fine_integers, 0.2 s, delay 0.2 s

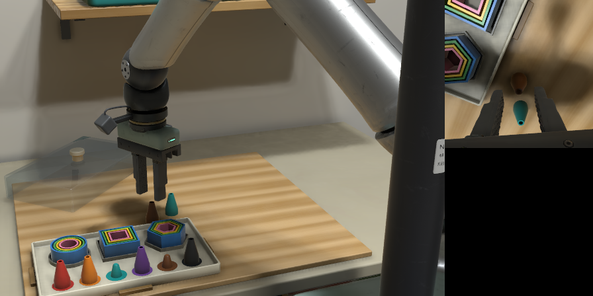R 500 274 74, 0 0 -100, 87 50 0, 35. Base. Camera -519 507 537, 88 -32 -35, -34 -94 0
50036,27430,7448,15702,27199,-3,3541,0,0,0

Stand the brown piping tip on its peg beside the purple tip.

49984,27463,3049,15696,27201,-3,3541,0,-2,0
